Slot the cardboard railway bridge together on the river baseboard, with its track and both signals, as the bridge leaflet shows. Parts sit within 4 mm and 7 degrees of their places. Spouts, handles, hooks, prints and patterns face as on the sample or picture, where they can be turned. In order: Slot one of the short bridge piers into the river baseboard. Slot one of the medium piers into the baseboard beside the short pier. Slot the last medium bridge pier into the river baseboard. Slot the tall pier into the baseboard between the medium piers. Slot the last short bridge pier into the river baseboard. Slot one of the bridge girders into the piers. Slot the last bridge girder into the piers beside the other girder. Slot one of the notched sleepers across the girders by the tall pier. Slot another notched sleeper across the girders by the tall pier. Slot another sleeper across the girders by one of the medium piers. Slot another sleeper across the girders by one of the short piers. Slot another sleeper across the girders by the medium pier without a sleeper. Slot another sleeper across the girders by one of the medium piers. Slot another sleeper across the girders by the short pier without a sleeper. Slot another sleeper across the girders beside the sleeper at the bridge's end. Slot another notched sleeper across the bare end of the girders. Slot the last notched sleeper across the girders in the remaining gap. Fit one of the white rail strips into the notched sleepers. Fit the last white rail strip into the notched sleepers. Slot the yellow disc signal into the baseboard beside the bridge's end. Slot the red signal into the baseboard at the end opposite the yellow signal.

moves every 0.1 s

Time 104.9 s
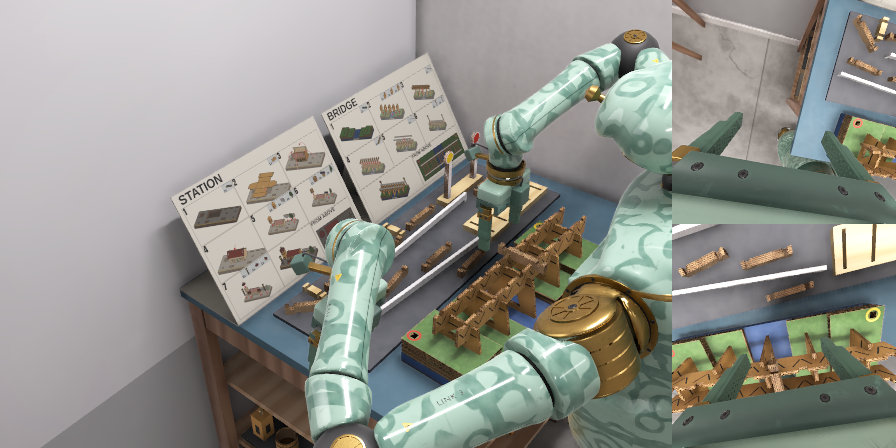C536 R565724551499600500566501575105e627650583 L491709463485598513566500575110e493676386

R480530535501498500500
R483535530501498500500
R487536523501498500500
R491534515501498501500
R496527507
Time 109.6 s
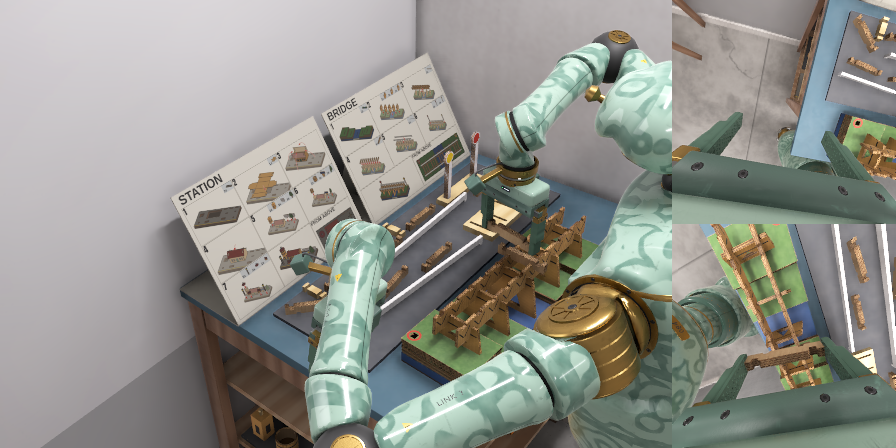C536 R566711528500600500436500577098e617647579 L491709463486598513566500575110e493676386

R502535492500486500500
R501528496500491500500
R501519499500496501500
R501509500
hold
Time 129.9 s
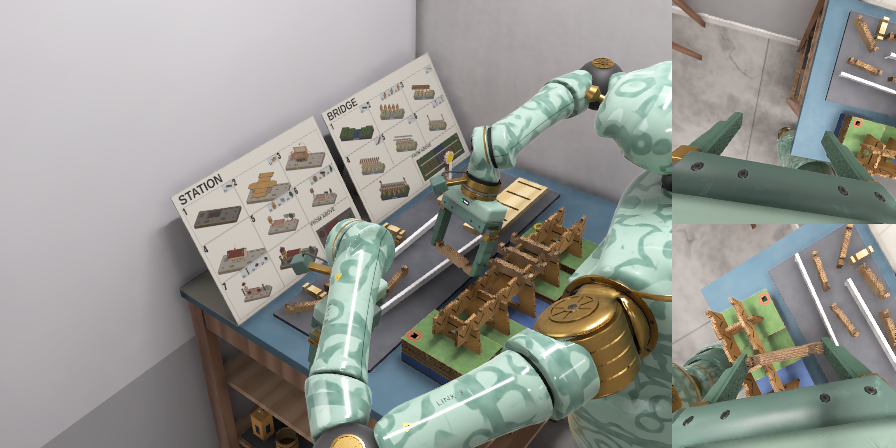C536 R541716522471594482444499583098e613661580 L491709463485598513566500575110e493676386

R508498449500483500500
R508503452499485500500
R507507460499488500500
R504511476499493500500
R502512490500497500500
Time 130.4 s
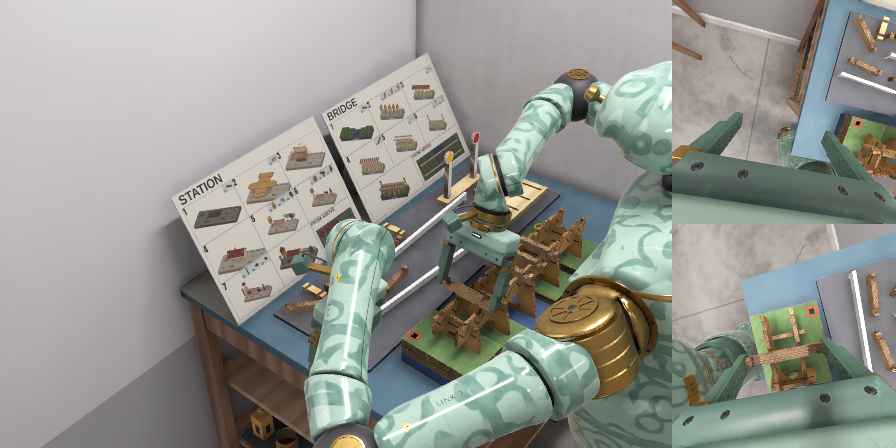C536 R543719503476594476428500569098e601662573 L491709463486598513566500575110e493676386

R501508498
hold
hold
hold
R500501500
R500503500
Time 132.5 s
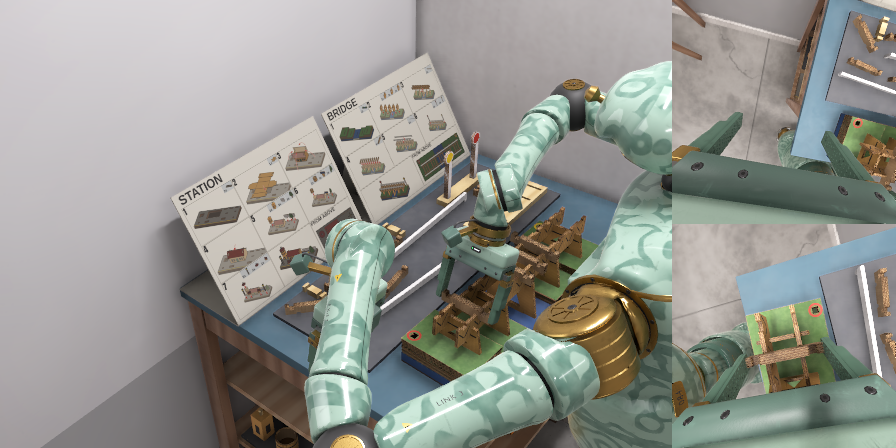C536 R543726502475594476428499569098e600667573 L491709463486598513566500575110e493676386

hold
R501505501
hold
hold
hold
R501502500
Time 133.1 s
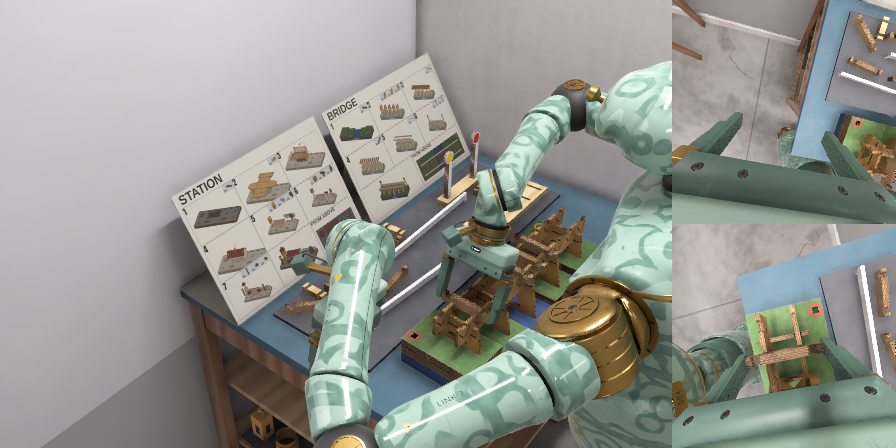C536 R543726502476594476427499569098e601667573 L491709462486598513566500575110e493676386

R500501500500500500512
R500500500
hold
hold
hold
hold
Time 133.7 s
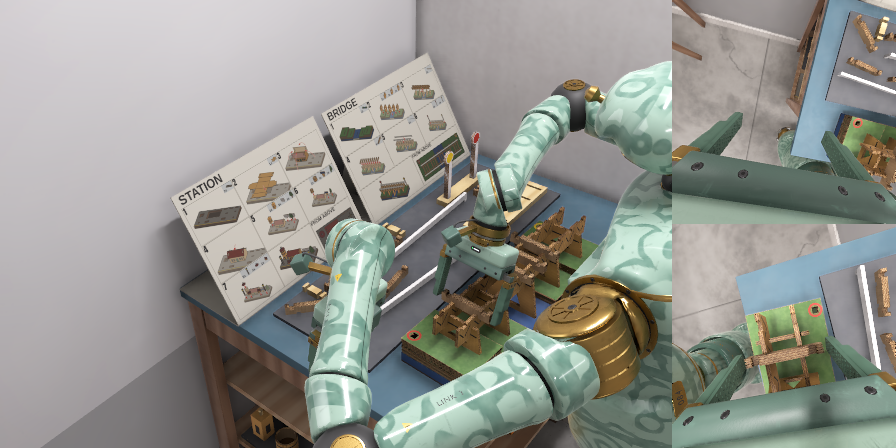C536 R543726502476594476427499569110e600667573 L491709463485598513566500575110e493676386

R501494499
R501486500
R500476501
R497470505502501498460
R489477519505502495460
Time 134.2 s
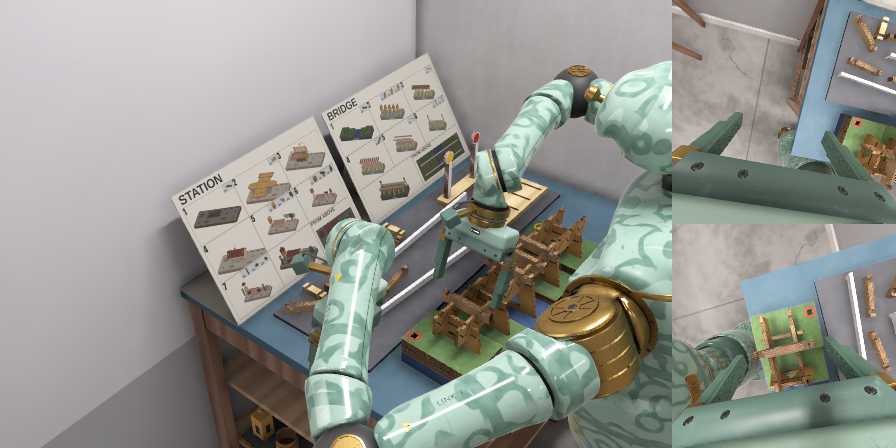C536 R542715504477595478428499570092e600660573 L491709463485598513566500575110e493676386

R480490533507502493460
R476504540509502491460
R476512541511503489460
R477517540512504489488
R478521538511504490500
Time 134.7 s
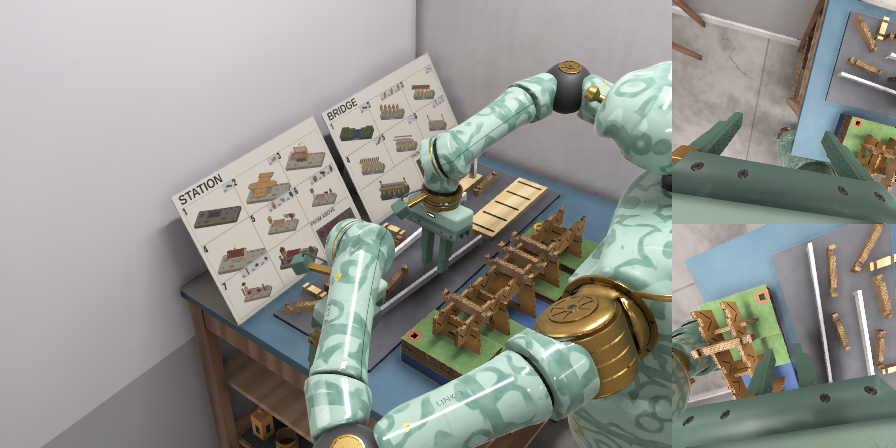C536 R531720526495600495432501573026e595655568 L491709463485598513566500575110e493676386

R482524533509503492500
R486524526508502494500
R492521516506502496500
R496515508504501498500
R499509503502500499500
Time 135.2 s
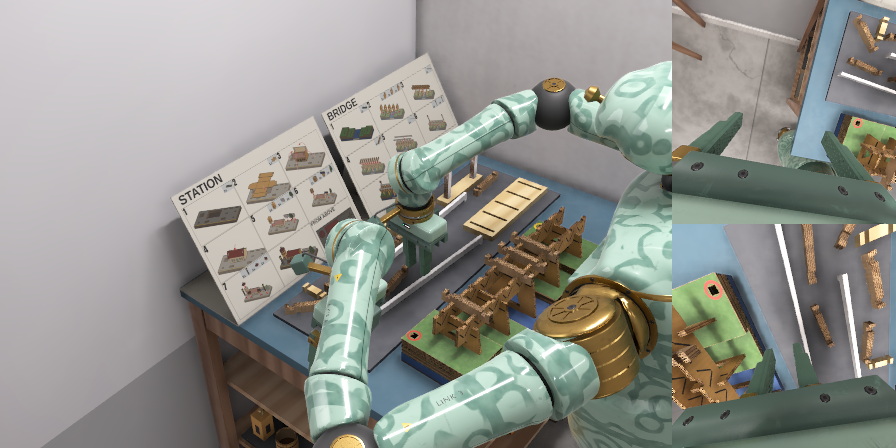C536 R526730536505600504434500575026e588661562 L491709463485598513566500575110e493676386

hold
hold
hold
B501503500
B505510500
B511521500
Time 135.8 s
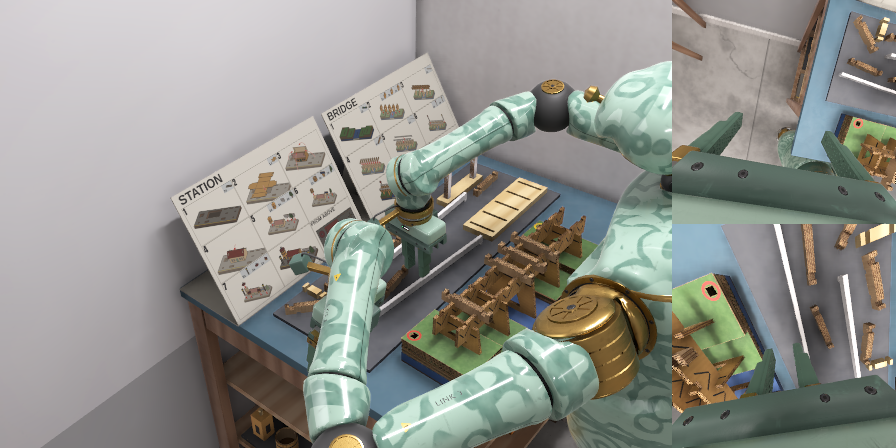C536 R525730535505600505434500575026e586661561 L490709462485598513566500575110e492676385

B516531500
B519538500
B520541500
B520541500
B518537500
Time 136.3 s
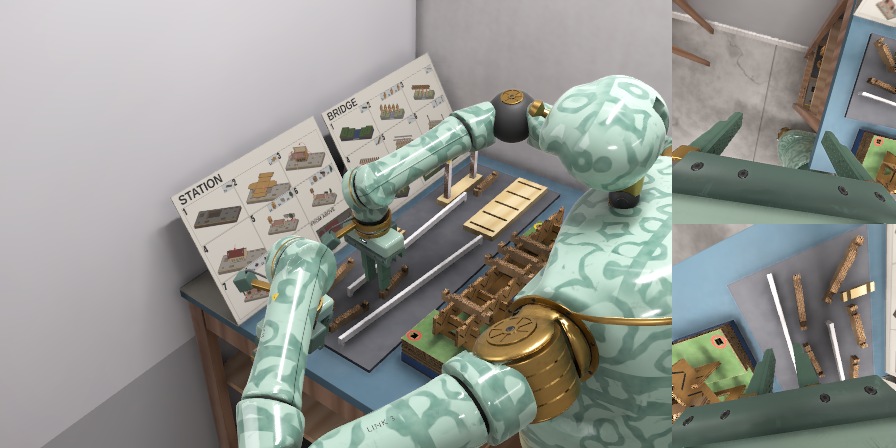C536 R504730527505600505434500575026e566661553 L469709454485598513566500575110e472676377

B515529500
B510519500
B504509500
hold
hold
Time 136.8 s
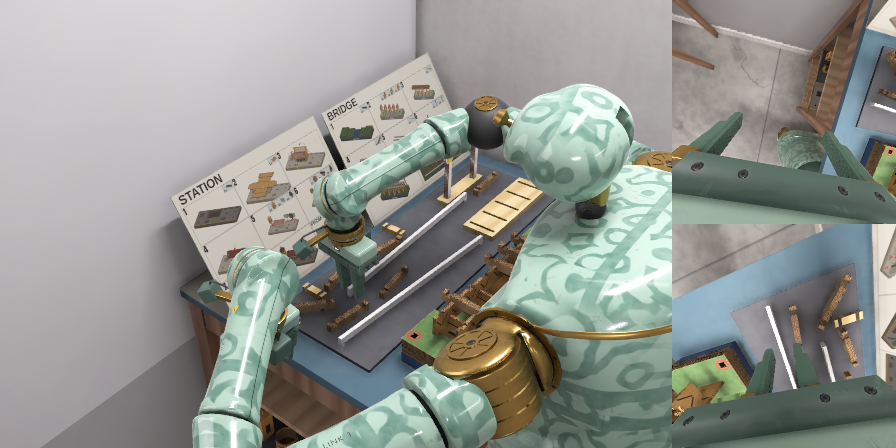C536 R495730523505600505434500575026e557661549 L460709450486598513566500575110e463676373

hold
hold
hold
hold
R500503502
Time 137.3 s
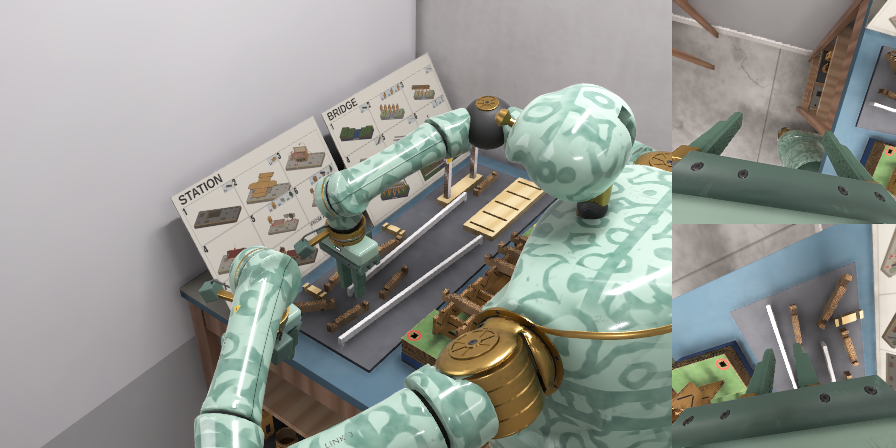C536 R495730523505600505434500575026e557661549 L460709450486598513566500575110e463676373

R498508504501500499500
R496516507502501498500
R495522509503501497500
R494525510503501497500
R495524509503501498500
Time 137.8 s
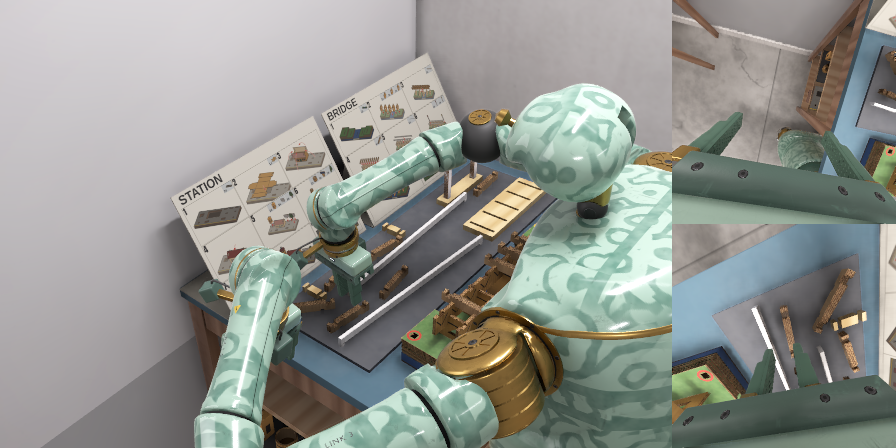C536 R493739527509599508435500576026e554667546 L460709450485598513566500575110e463676373

R497519506
R499513503501500500500
R500506501
R500502500500500500500
hold
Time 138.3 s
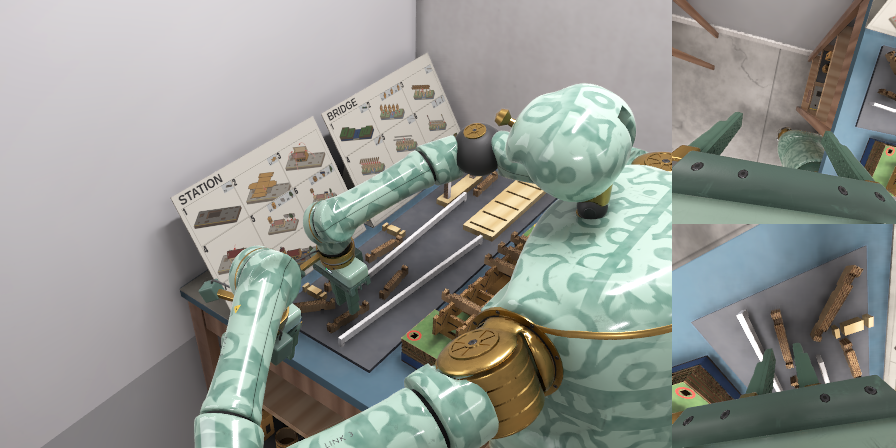C536 R492746529511599510435500576026e553671544 L460709450486598513566500575110e463676373

hold
R500504500
R500510500
R500514500
R500515500
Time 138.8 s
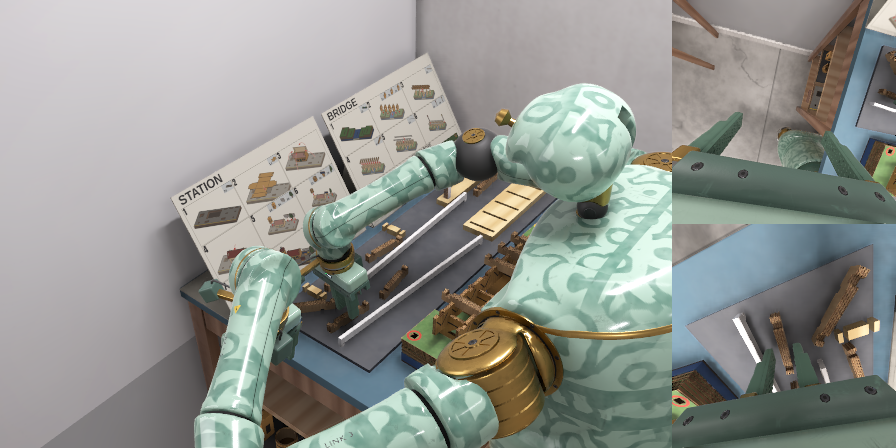C536 R492749529511599509435500576026e552674543 L460709450486598513566500575110e463676373

R500512500
R501509499
hold
hold
hold
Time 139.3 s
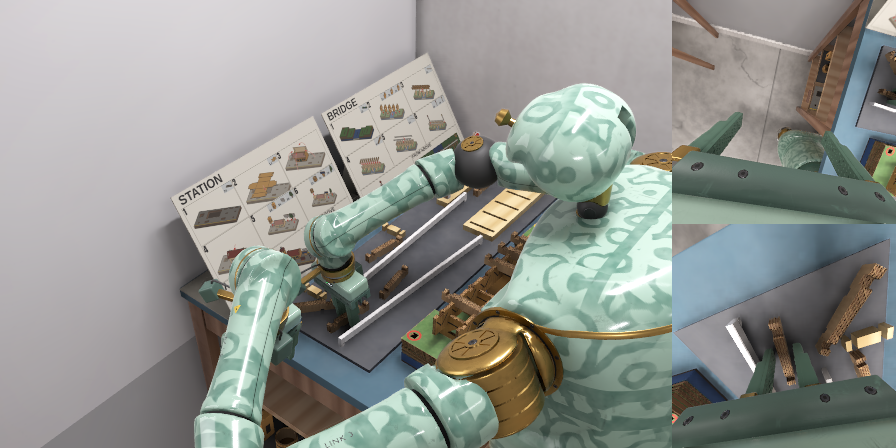C536 R492754529511599509435500576026e552677542 L460709450486598513566500575110e463676373

R500500500500500500482
hold
hold
hold
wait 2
R501493500500501500500
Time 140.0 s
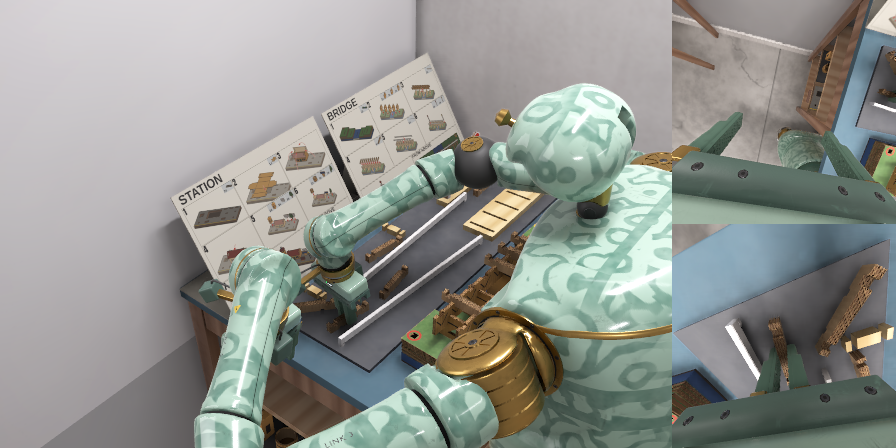C536 R492754529511599509436500576011e552677542 L460709450486598513566500575110e463676373

R502485500500503500500
R505475500500507500500
R511469499500511500500
R518466498500515500500
R523468497499518499500
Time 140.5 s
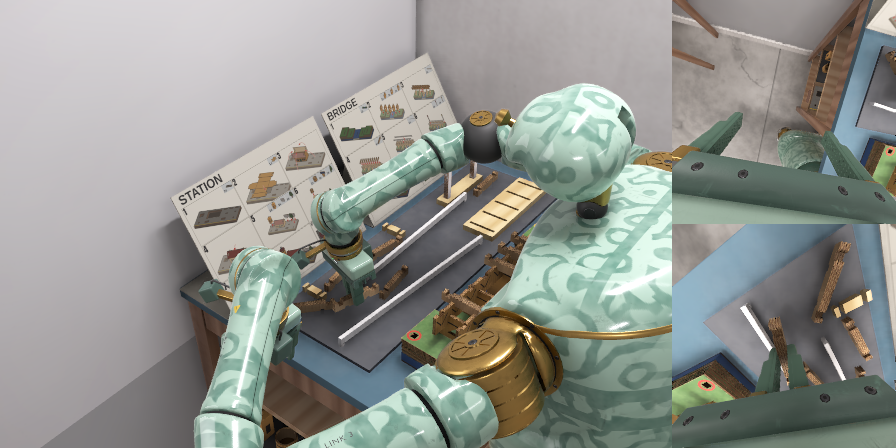C536 R497739528511599508451499587011e555667548 L460709450486598513566500575110e463676373

R526472497499519499500e515470516
R528476497500519499500
R529479496500519499500
R529482496500518499500
R529484497499518499500
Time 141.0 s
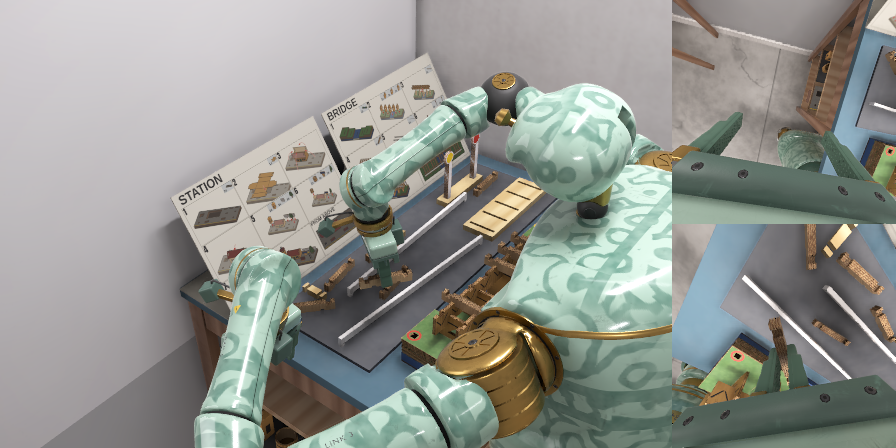C536 R511728526513599503482499598011e564653555 L460709450486598513566500575110e463676373

R528485497499519499500
R528486496500519499500
R529487496500519500500
R530489496500519500500
R530489497500519499500
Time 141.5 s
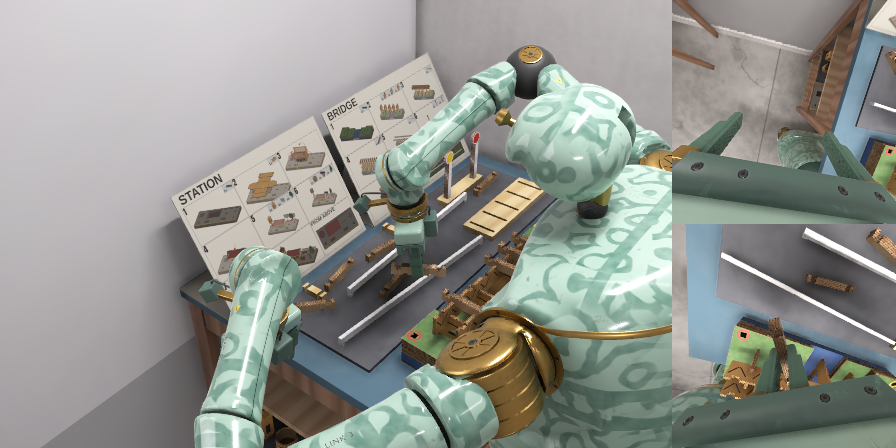C536 R526721523513599498517499599011e576644560 L460709450486598513566500575110e463676373

R531490497500518499500
R531491496499518500500
R533492496499519500500
R534492496500519499500
R537494496500518499500
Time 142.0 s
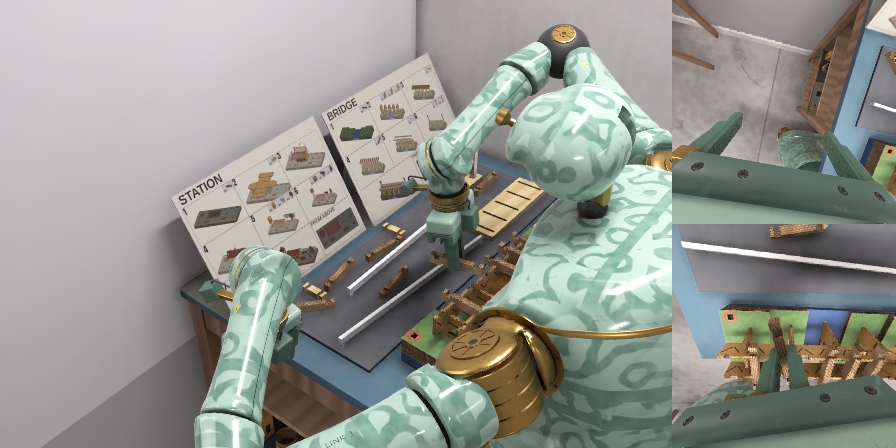C536 R543717521512599494549500587011e589636564 L460709450486598513566500575110e463676373

R538496496500518499500
R538501496500517500500
R534506496500514500500
R522511497500509499500
R509512499500504499500
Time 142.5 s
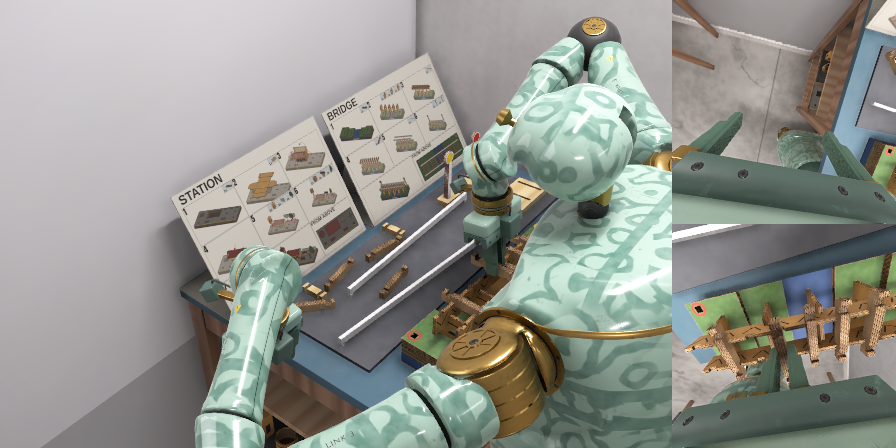C536 R559720518510599491568500573011e603635567 L460709450485598513566500575110e463676373

R502508499
R501503500
hold
hold
hold
R499502500
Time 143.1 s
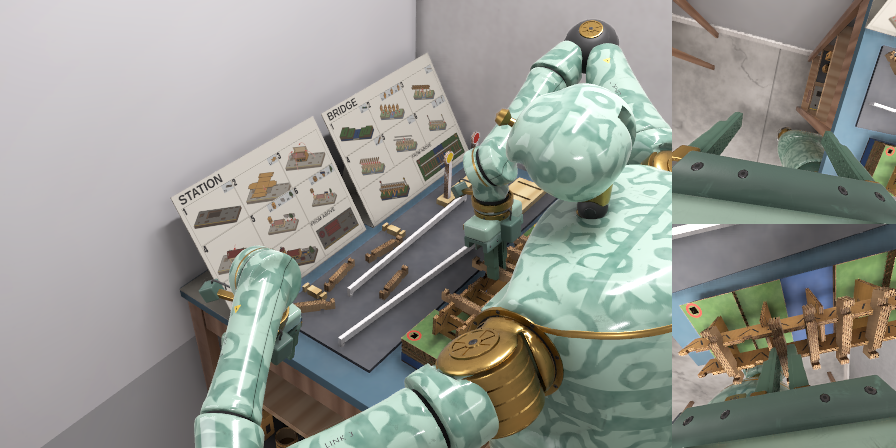C536 R559721518510599491569500573011e602636567 L460709450486598513566500575110e463676373

R500504500499500500500
R500506499
R500506499
R500505500
R501505500
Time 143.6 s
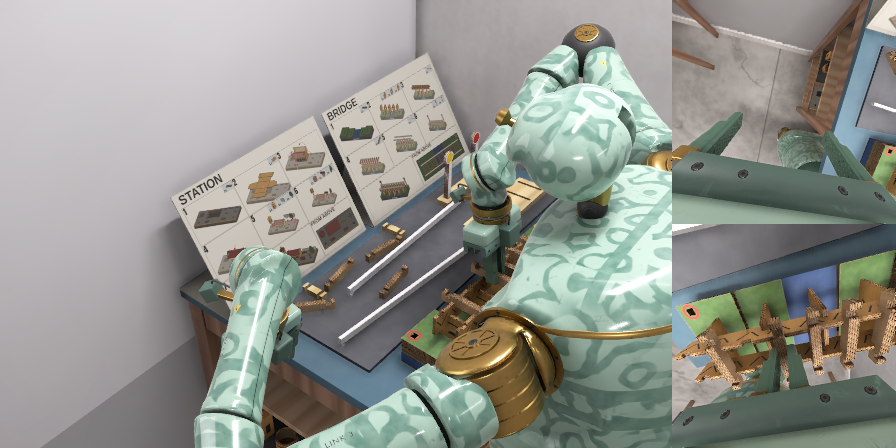C536 R559724518510599490569500573011e601638568 L460709450486598513566500575110e463676373

R501505500
R502504501
hold
R500503502
R499504501
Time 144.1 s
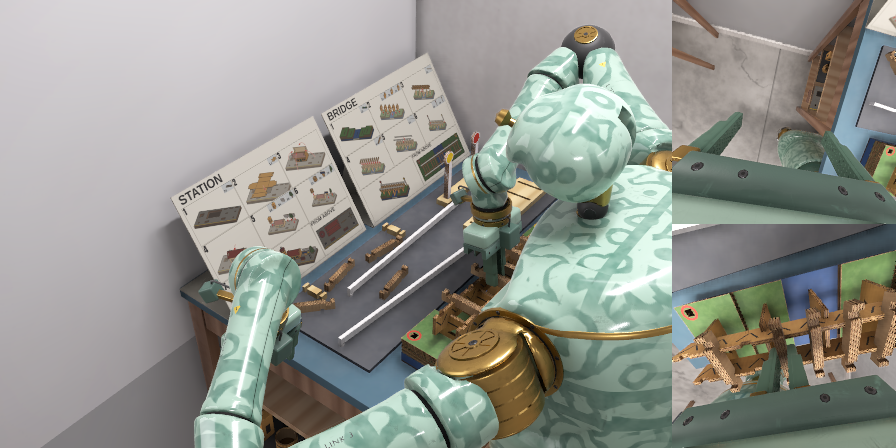C536 R559725519510599490569501573011e601639568 L460709450486598513566500575110e463676373

R499504499
R500503497
R503501497
R504502498
R503503501
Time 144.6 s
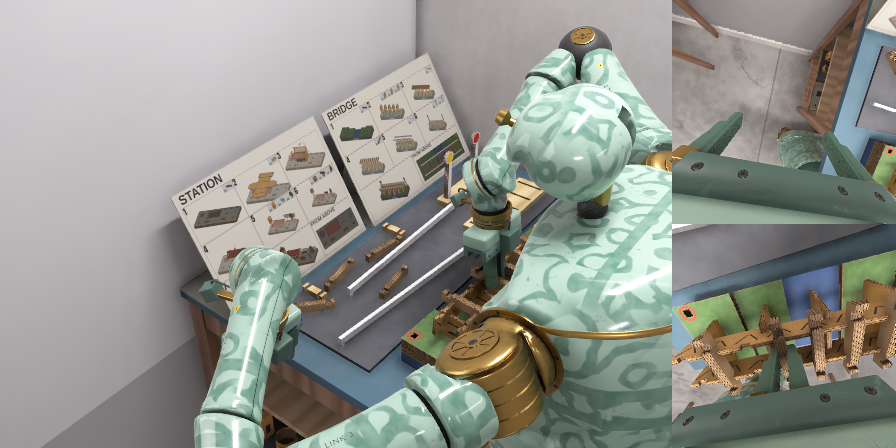C536 R559726518509599491568500573011e600640568 L460709450486598513566500575110e463676373

R502504502
hold
hold
R501502500
R500500500500500500514
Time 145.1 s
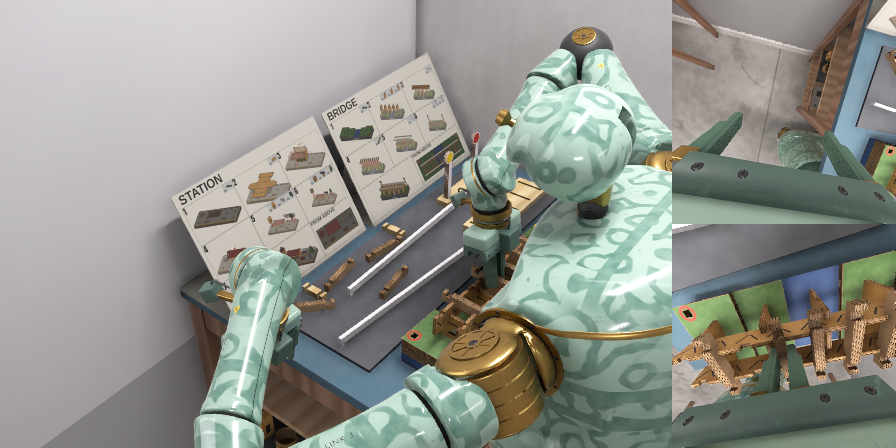C536 R559726518510599490569500573011e601640568 L460709450486598513566500575110e463676373

hold
hold
hold
hold
hold
R500493499
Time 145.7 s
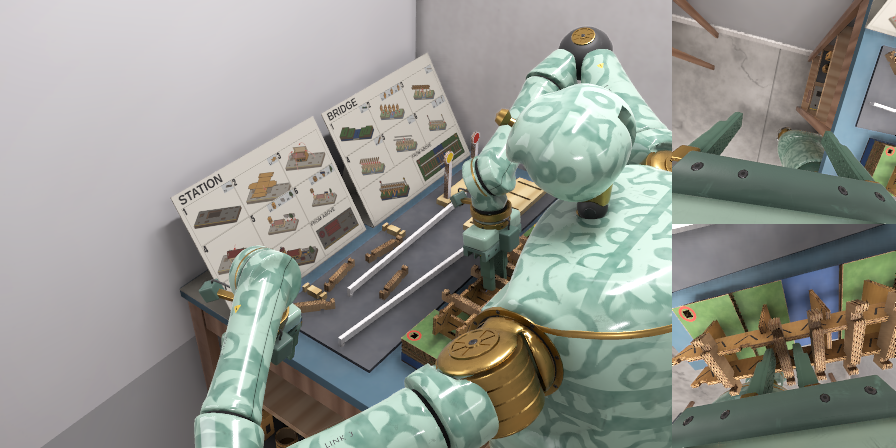C536 R559726518510599490569501573025e601640568 L460709450485598513566500575110e463676373

R499485500
R492479506501499502500
R483478513503498505540
R470489522505497507540
R461502529507496508540
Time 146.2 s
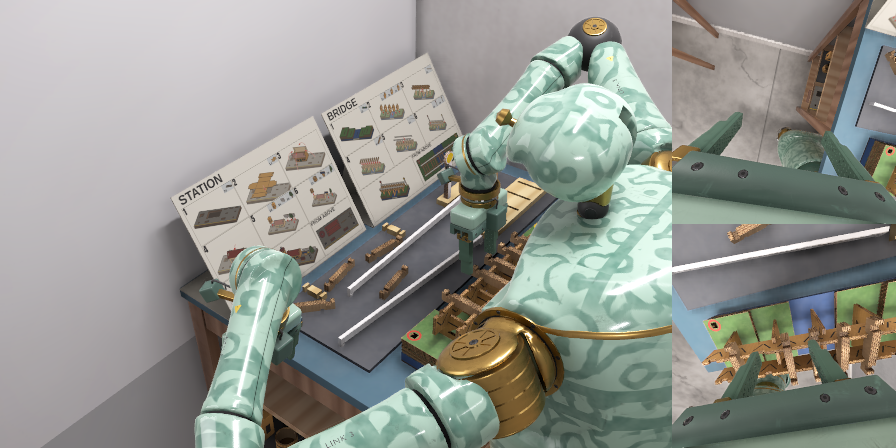C536 R550718526502600496566502575079e603635567 L460709450485598513566500575110e463676373

R457513532508496510540
R457519531508496511530
R458523530508495511500
R459525530509495512500
R460528529509495512500
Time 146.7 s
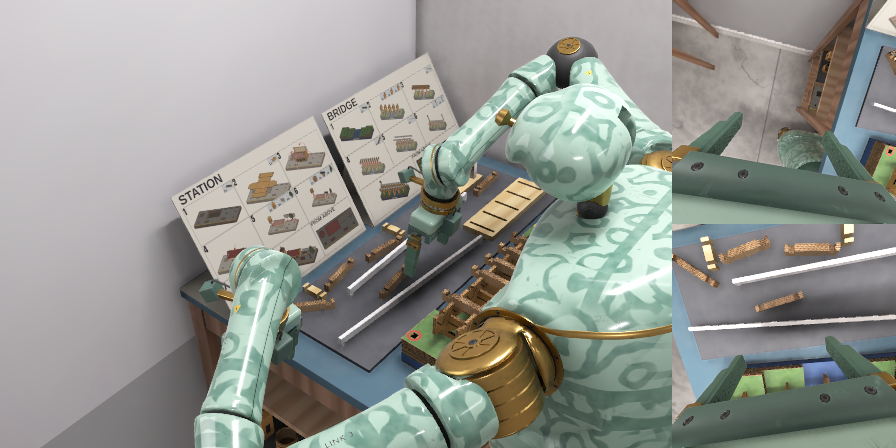C536 R528729543484598511559501581110e595644569 L460709450485598513566500575110e463676373

R463530527508496511500
R468531522506496509500
R475529517505497507500
R485524510503498505500
R494517504502499503500
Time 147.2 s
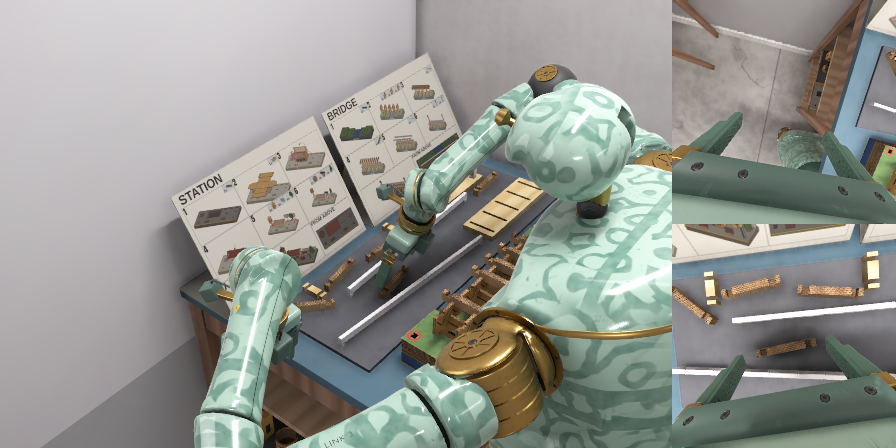C536 R515743553472594518555500584110e589657569 L460709450486598513566500575110e463676373

R499510501501500502500
hold
hold
hold
R500505500
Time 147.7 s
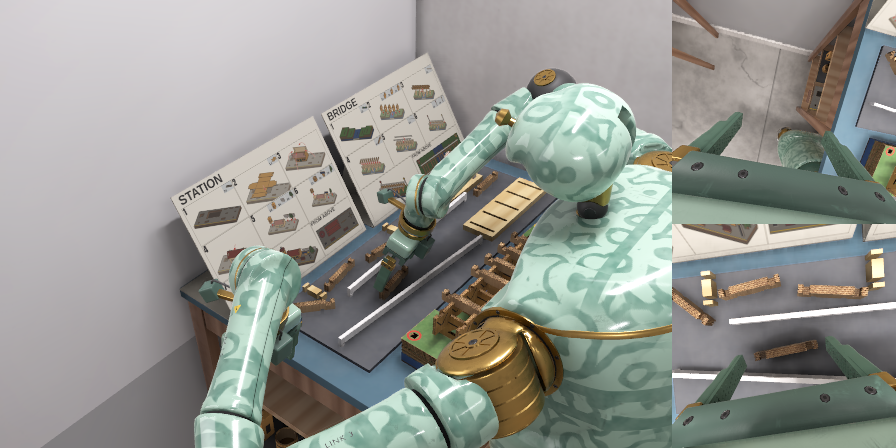C536 R515745553471594519555500584110e589659569 L460709450486598513566500575110e463676373

R500511500
R500514500
R500515500500500501500
R500512500
R501509499
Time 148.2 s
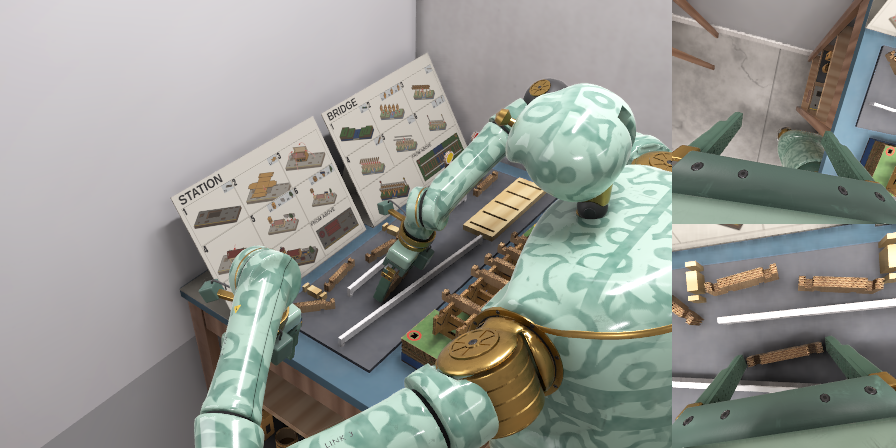C536 R515752553471594519555500584110e588664569 L460709450486598513566500575110e463676373

hold
hold
hold
R500500500500500500484
hold
hold
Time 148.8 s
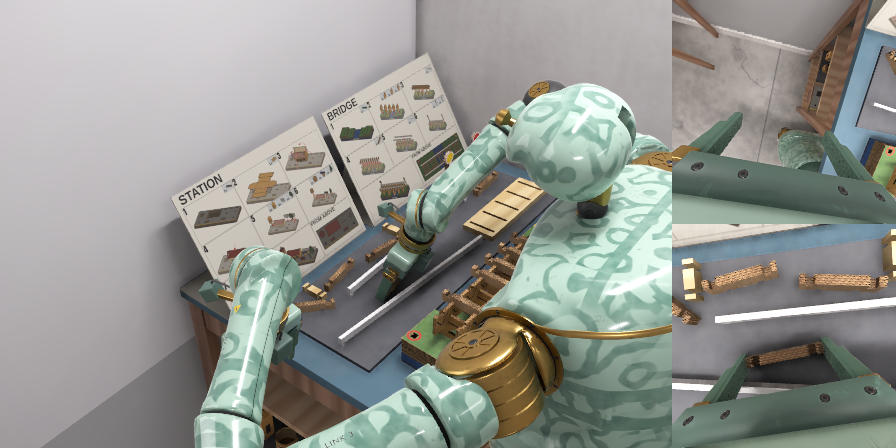C536 R515753553471594519555500584098e587665569 L460709450486598513566500575110e463676373

hold
hold
R500499500500500500495
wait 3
R501494500
R501486499500498500500
R503474499500494500500
R507465499500490500500
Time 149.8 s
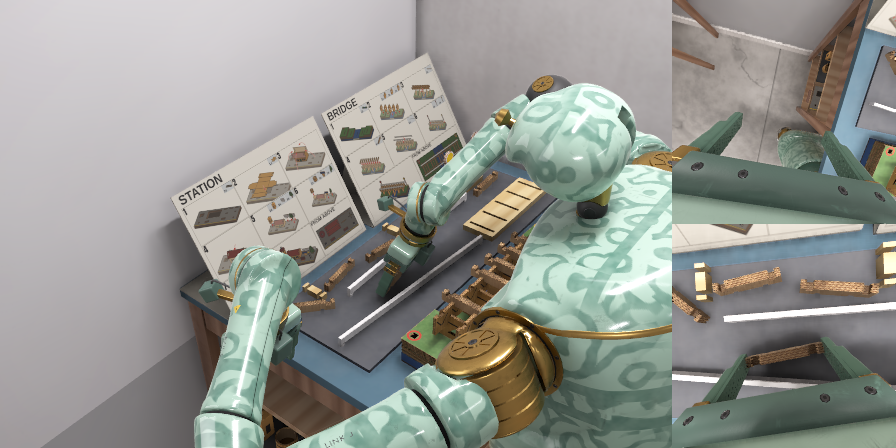C536 R515747553470594518552500586098e590661570 L460709450486598513566500575110e463676373

R513461500500486500500e525475506
R519461500500483500500
R524465499500482499500
R527470499500482499500
R529475499500482500500
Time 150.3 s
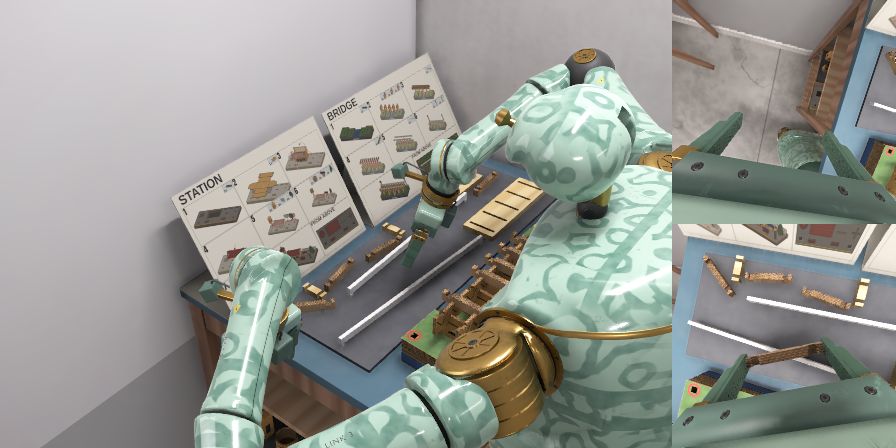C536 R525729552466594509524500597098e607651572 L460709450486598513566500575110e463676373

R530478500500482500500
R531482500500482499500
R532484500500482499500
R533487500500482499500
R534488500500482500500
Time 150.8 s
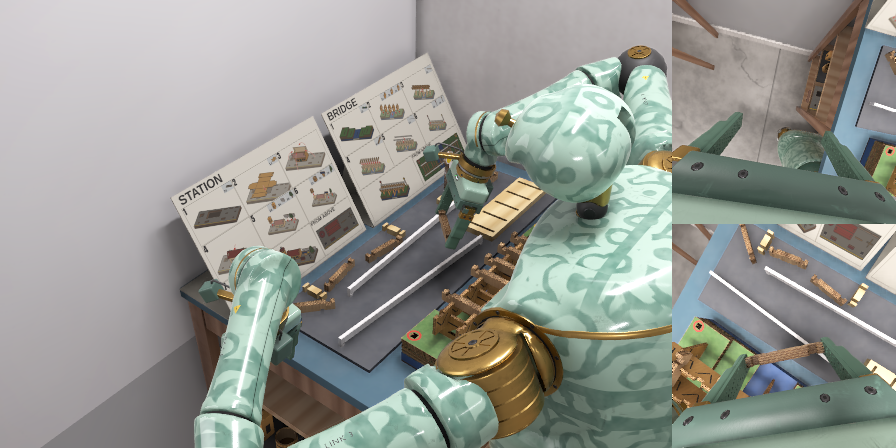C536 R542719552465594498492499600098e629652571 L460709450486598513566500575110e463676373

R535490499500482500500
R535492499500482499500
R536493500500482499500
R537494501500482499500
R539496500500482499500
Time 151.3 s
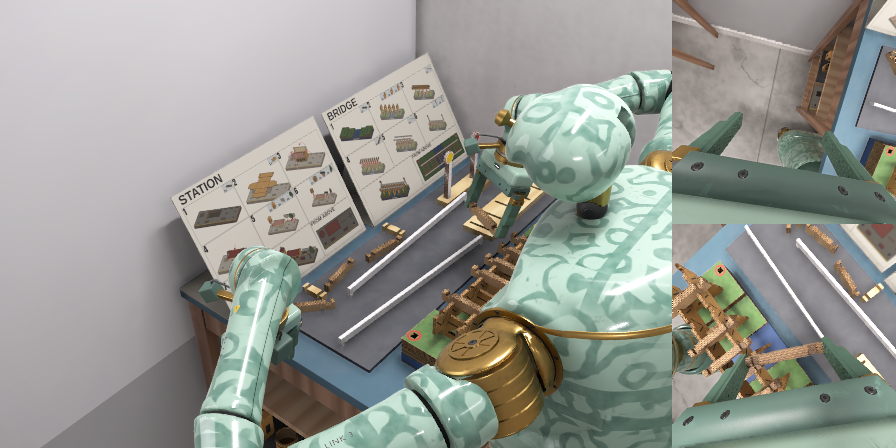C536 R560715551468594487460499592098e650659564 L460709450486598513566500575110e463676373

R541497500500482499500
R544500500500482499500
R545503501500482499500
R543508501500484499500
R537513501500487499500e525522475
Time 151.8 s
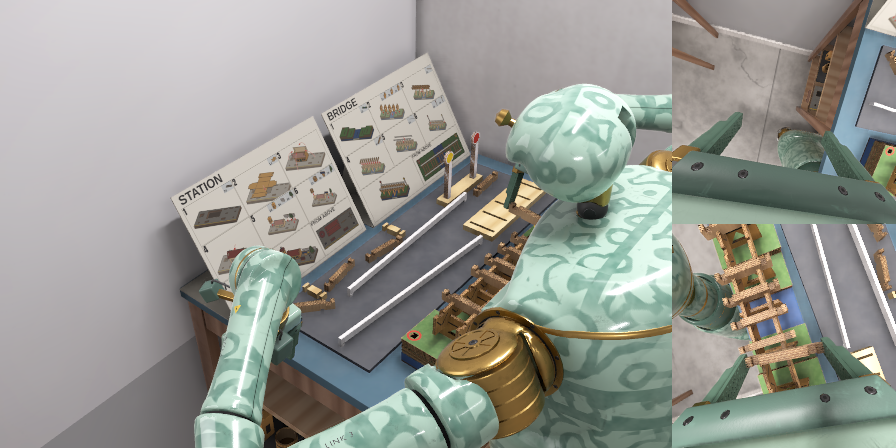C536 R582715550474594478433499574098e668670551 L460709450486598513566500575110e463676373

R524515500500492499500
R510515500500496499500
R503510500
hold
hold
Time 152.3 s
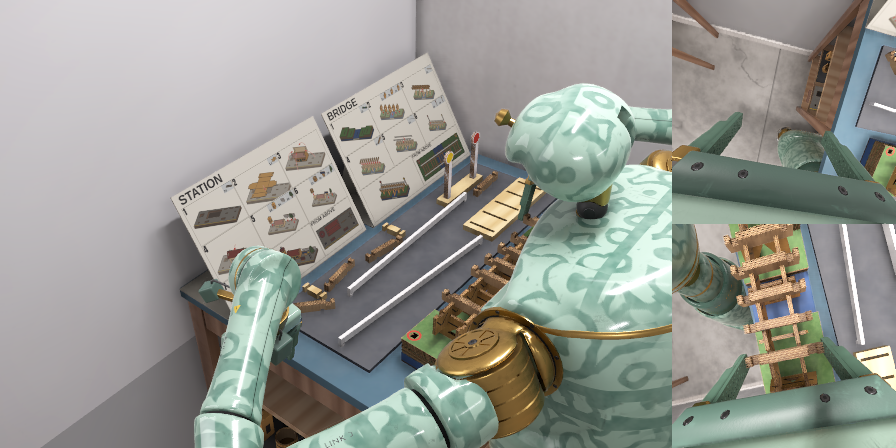C536 R589721550476594476427500569098e672674546 L460709450486598513566500575110e463676373

hold
R500500500
R500502500
R500504499
R501505498
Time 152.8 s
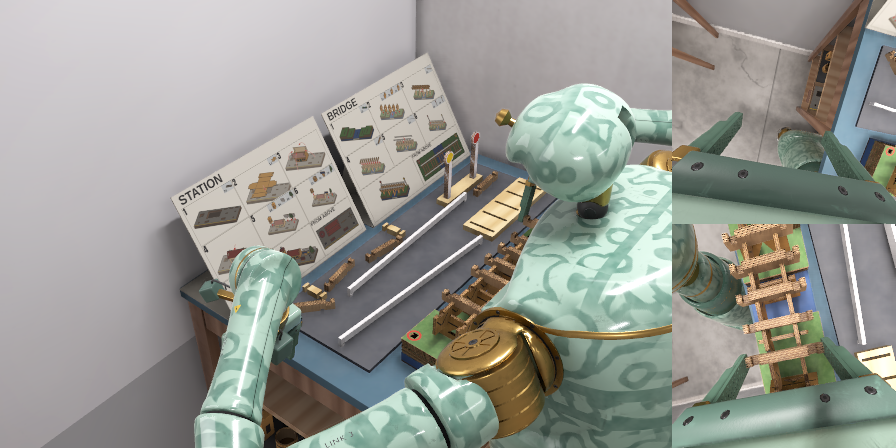C536 R589722550476594476428500569098e672674546 L460709450485598513566500575110e463676373

R501505498
R501505499
R500506500
R500505500
R501503501
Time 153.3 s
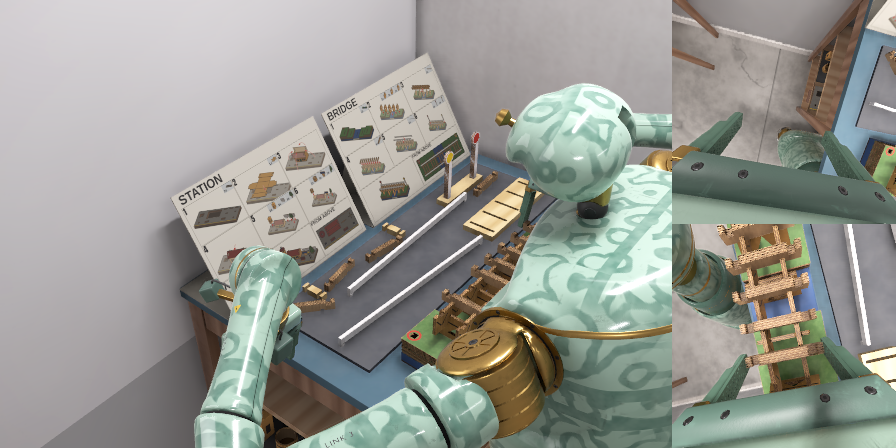C536 R589725549476594476428500569098e672674546 L460709450486598513566500575110e463676373

R501502502
R500502501
R498502500
R498501498
R500501497
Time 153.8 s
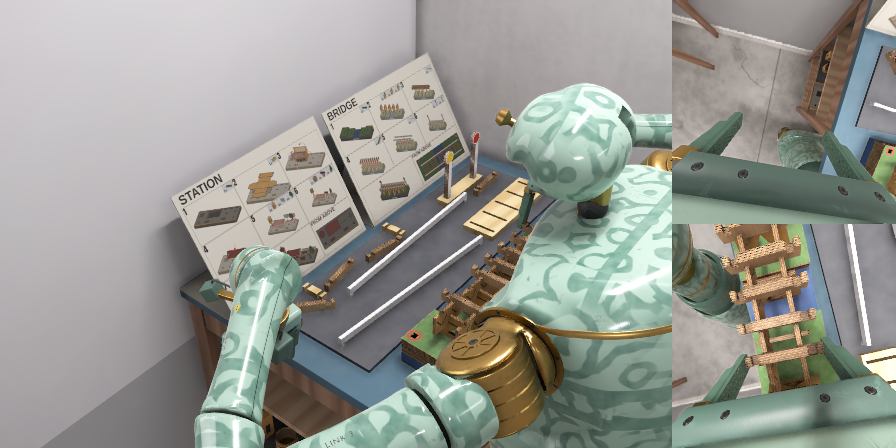C536 R588726550477594476428500569098e672674546 L460709450485598513566500575110e463676373

R502501497
R503502498499500500500
R502503500
R501504502
hold
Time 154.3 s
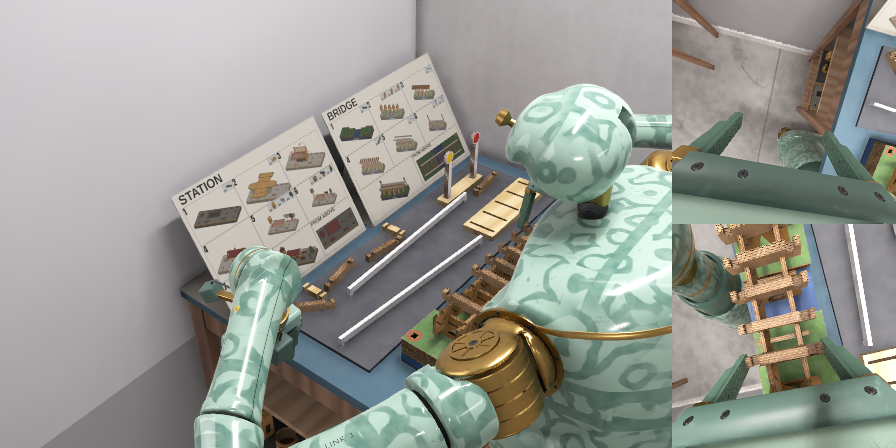C536 R589726549476594475428500569098e672674546 L460709450486598513566500575110e463676373

hold
hold
R501502500
R501501500500500500512
hold
R500500499
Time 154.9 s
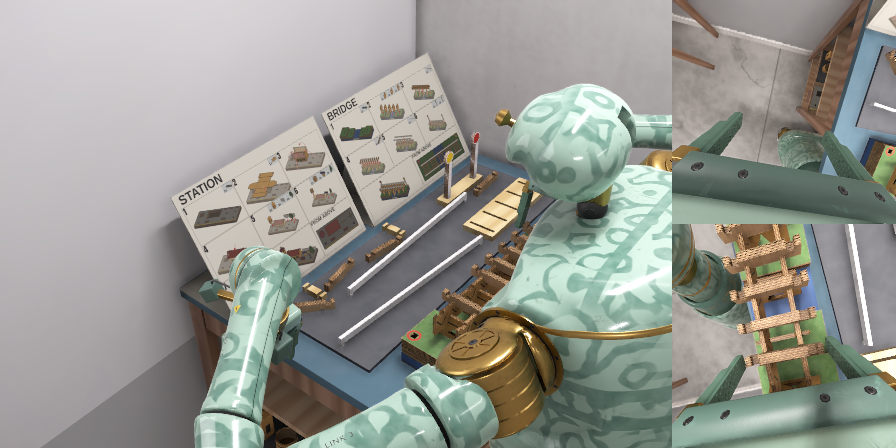C536 R589726550476594475427500569110e672674546 L460709450486598513566500575110e463676373

R500499499
hold
hold
R500493500
R500485500
